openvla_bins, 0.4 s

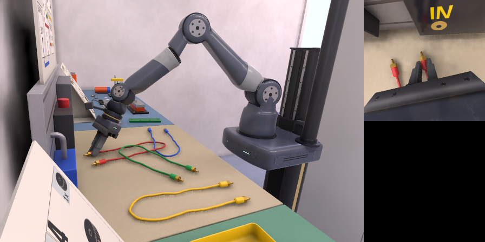R -305 105 816, -44 90 -9, -65 -25 71, 14. Base. Camera 1209, 7 -96 -27

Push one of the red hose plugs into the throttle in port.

130 115 128 127 134 130 0 128 128 128
